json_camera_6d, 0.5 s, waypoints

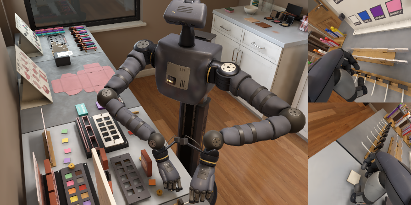R 77 371 1236, -1 83 56, 56 47 -69, 24, tips 16 20 106, 17 73 107, 6 44 75, -10 40 66, -21 39 59. L 149 345 1016, -1 83 56, 41 -51 76, 10, tips 17 -29 106, 17 -65 108, 6 -44 74, -10 -40 66, -22 -39 59. Base. Camera 1019, 1 -83 -56
{"right": {"position": [0.077, 0.371, 1.236], "rotation": [0.832, -0.301, 0.467, 0.555, 0.471, -0.685], "gripper": 0.024, "thumb": [0.016, 0.020, 0.106], "index": [0.017, 0.073, 0.107], "middle": [0.006, 0.044, 0.075], "ring": [-0.010, 0.040, 0.066], "little": [-0.021, 0.039, 0.059]}, "left": {"position": [0.149, 0.345, 1.016], "rotation": [-0.913, -0.235, 0.332, 0.407, -0.510, 0.758], "gripper": 0.010, "thumb": [0.017, -0.029, 0.106], "index": [0.017, -0.065, 0.108], "middle": [0.006, -0.044, 0.074], "ring": [-0.010, -0.040, 0.066], "little": [-0.022, -0.039, 0.059]}, "base": [0.000, 0.000, 0.000]}

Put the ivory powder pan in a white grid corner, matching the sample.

{"right": {"position": [0.079, 0.388, 1.253], "rotation": [0.827, -0.315, 0.466, 0.562, 0.471, -0.680], "gripper": 0.024, "thumb": [0.016, 0.019, 0.106], "index": [0.017, 0.074, 0.107], "middle": [0.006, 0.044, 0.075], "ring": [-0.010, 0.040, 0.067], "little": [-0.021, 0.039, 0.059]}, "left": {"position": [0.149, 0.345, 1.016], "rotation": [-0.913, -0.235, 0.333, 0.407, -0.509, 0.758], "gripper": 0.010, "thumb": [0.017, -0.029, 0.106], "index": [0.017, -0.064, 0.108], "middle": [0.006, -0.044, 0.074], "ring": [-0.010, -0.040, 0.066], "little": [-0.021, -0.039, 0.059]}, "base": [0.000, 0.000, 0.000]}
